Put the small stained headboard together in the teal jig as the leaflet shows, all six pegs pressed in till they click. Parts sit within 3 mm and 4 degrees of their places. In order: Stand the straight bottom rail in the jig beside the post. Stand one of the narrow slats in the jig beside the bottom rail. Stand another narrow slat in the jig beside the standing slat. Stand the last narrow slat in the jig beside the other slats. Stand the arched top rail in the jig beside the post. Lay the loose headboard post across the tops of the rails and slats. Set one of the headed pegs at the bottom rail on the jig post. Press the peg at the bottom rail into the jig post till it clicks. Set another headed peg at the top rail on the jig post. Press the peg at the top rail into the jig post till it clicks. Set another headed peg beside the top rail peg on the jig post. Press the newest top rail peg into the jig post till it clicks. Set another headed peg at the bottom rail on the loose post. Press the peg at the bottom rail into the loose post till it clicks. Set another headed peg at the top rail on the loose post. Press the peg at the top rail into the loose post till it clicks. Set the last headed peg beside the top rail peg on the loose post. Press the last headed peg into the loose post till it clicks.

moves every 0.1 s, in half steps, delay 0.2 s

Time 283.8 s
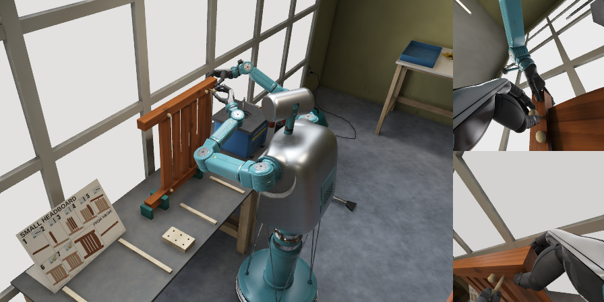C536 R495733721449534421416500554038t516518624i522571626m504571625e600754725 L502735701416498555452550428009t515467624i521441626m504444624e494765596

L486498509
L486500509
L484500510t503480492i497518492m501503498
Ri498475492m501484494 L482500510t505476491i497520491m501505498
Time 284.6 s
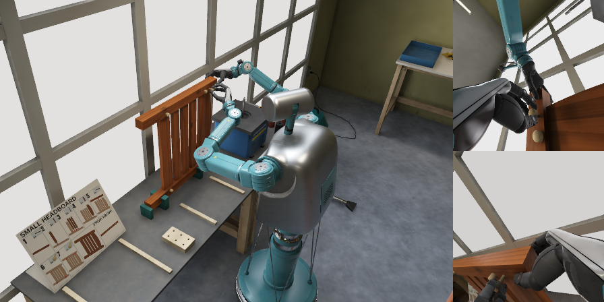C536 R495733721449534421416500554038t516518624i521571626m505571625e600754725 L499735703417498555451550428007t512465623i523443625m504444623e494765597

Lt509473488
Lt505486495i499512495m501503498
L496500501t499500500i501501500m500499500
L500500498t499501500i501500500
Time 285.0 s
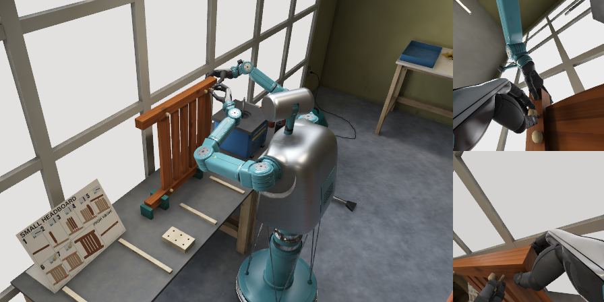C536 R495733721449534421416500554038t516518624i521571626m505571625e600754725 L499735703417498555451550428008t513466623i521442625m504444623e494765597

L503500497t499501500i500499500m500498500
L507500494t500501499i500498499m500498500
L510500492t500502499i500498499m500497500e498496498
L514502489t501506500i499493500m500493501e498498498
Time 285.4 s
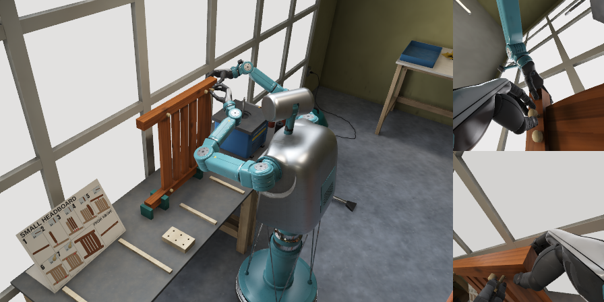C536 R495733721449534421416500554038t516518624i521571626m505571625e600754725 L499735702416498555451550428013t512468624i522439626m504442624e494765597

L518502488t502505501i499493500e500502500
L516504490i499496500m500495501e502504502
L515504495t502501501e502502502
L510502498
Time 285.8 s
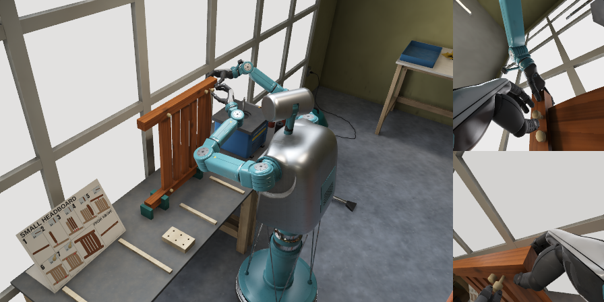C536 R495733721449534421416500554038t516518624i521571626m505571625e600754725 L503735700416498555451550428025t514473624i521433625m504435625e494765596

L504502499
hold
L500500500
hold
Lt500496500i500502501m501502501
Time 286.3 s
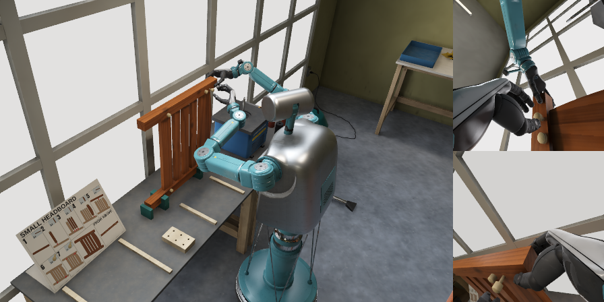C536 R495733721449534421416500554038t516518624i521571626m505571625e600754725 L504736700416498555452550428025t515474624i521433625m504434625e494765596

Lt500494500i500504501m501504501
L498500502i500505500m500505500
L497500503t500495500i500507500m500506500
L495500503t500495500i500507500m500506500
Lt500495500i500506500m500505500
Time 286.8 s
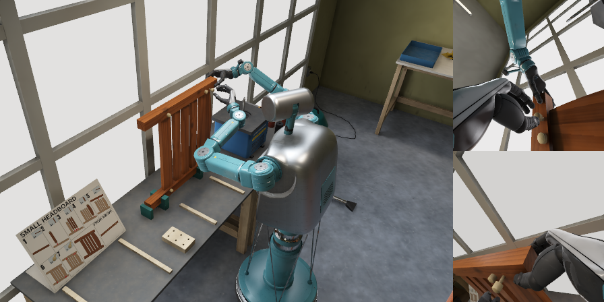C536 R495733721449534421416500554038t516518624i521571626m505571625e600754725 L504736700416498555451550428014t515468625i521438626m504439625e494765597

L495500503t500495500i500507500m500506500
L493500506t500495500i500507500m500506500
L489500506t500495500m500505500
L486500509m500501500
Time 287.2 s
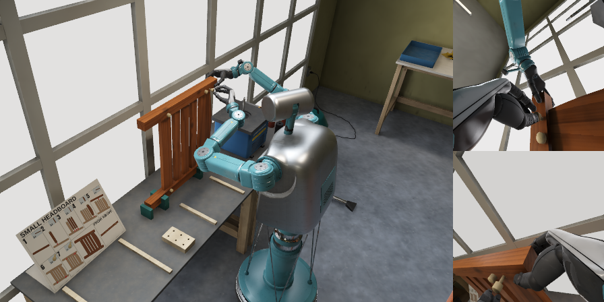C536 R495733721449534421416500554038t516518624i521571626m505571625e600754725 L502736701416498555452550428001t515462625i521446626m504446626e494765597

L480502512t501490497i499508497m500504499
L474502514t503478491i498515493m500507497
L472502514t504467482i497522488m501511494
Rt501536488i498472491m501482494 L470502515m501511494
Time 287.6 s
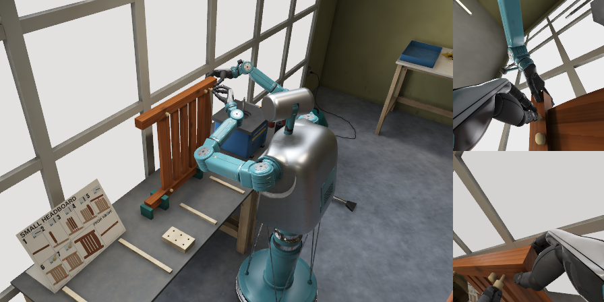C536 R495733721448534421416500555038t516519624i521573626m505573625e600754725 L501735703417498555451550428000t515459625i521451625m504450625e494765597

L472502514t506467482i498522488
L480502511t506467481i497523487m500509494
Lt505472485i497519490m501507496
Lt505474487i497518491m501506497
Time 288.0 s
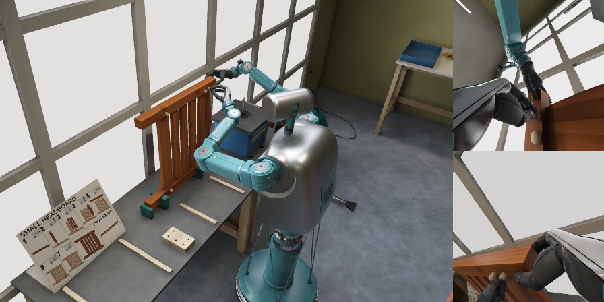C536 R494733721448534422416500555038t516520624i519573626m505573625e600754725 L498735704417498555451550428000t514455623i522451625m504453623e494765597

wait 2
Rt500519496i501486497m500490497 L503502493t504478489i498514492m501503497
Rt501500500i500499500m500499500 L518504480t503498498i499497500m501491501
Rt500500499i500501500m500501500 L529508455t502520501i501478502m499477503e486508481
Rt500500499i499503500m500503500 L527512429t502527502i501477501m500477502e475514462
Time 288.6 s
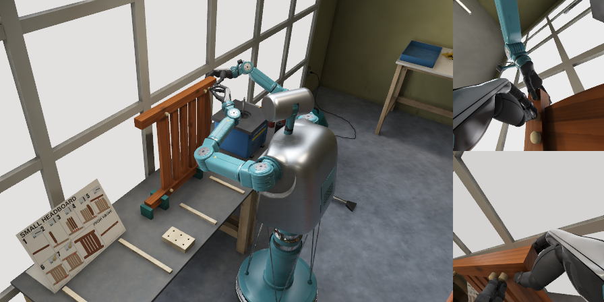C536 R495733721449534421416500554039t516518624i520573626m505573625e600754725 L498736703416498555452550428000t513455623i520450625m503452623e494765596

Rt500500499i499503500m500503500 L507518410t500525502i500482500m501485501e467522442
Rt500499500i500503500m500503500 L491524402i500490499m501489500e463528426
Rt499493501i501507500m500508500 L484526405i500495499e465526422
R500496500t499489501i501511500m500512500 L484522416e472520426
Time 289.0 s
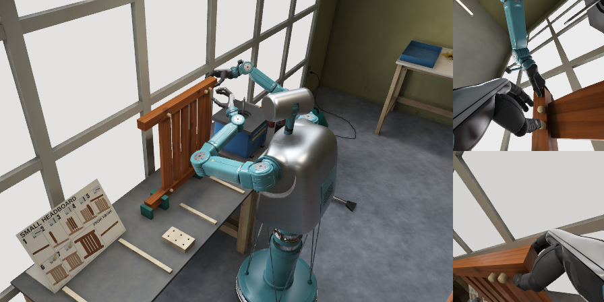C536 R495734721449534421416500554044t516516624i519576626m505576625e600754725 L502739688417498555451550428037t515480625i521427626m504429626e487770585

R500478500i501509500m499509500 L486516436e481514441
R500456500 L490510455e489510459
R502440502t500499500i501502500 L495506479e494506481
R511434502 Le499502494
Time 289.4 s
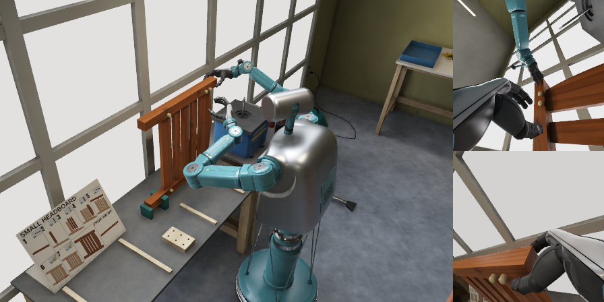C536 R495731721449534421416500554065t515506625i520586626m505587626e599751725 L499743672417498555451550428045t515483625i521423625m504423626e483773572

R543440509 L500500500
R575450516
R593464521
R590472519
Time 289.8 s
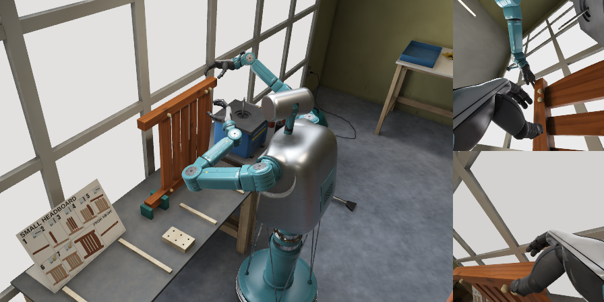C536 R501718722449534421416500554066t515506625i521588626m504587626e602746725 L499743671417498555451550428045t515483625i521423625m504423626e483773572

R570482513
R547488510
R522494506
R507498503
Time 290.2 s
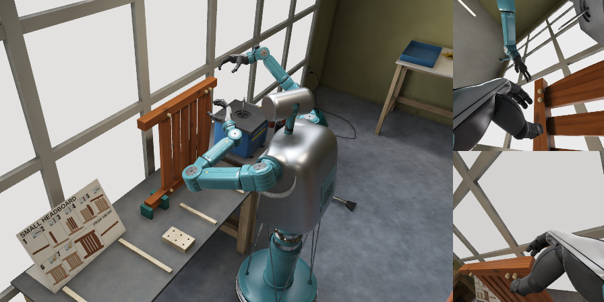C536 R518713725449534421416500554066t515506625i521588626m504587626e612746727 L499743671417498555451550428045t515483625i521423625m504423626e483773572

hold
hold
hold
hold
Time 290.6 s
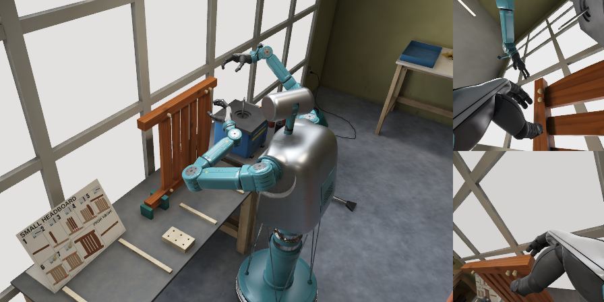C536 R519712726449534421416500554066t515506625i521588626m504587626e613745727 L499743671416498555452550428045t515483625i521423625m504423626e483773572

hold
hold
hold
hold
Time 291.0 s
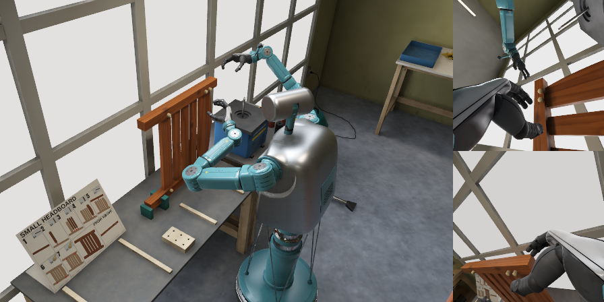C536 R519712726449534421416500554066t515506625i521588626m504587626e613745727 L499743671416498555452550428045t515483625i521423625m504423626e483773572

hold
hold
hold
hold
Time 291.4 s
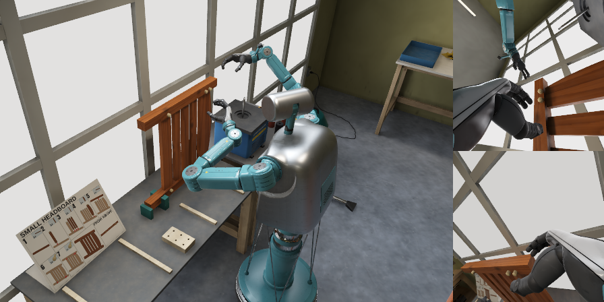C536 R519712726449534421416500554066t515506625i521588626m504587626e613745727 L499743671416498555452550428045t515483625i521423625m504423626e483773572

done
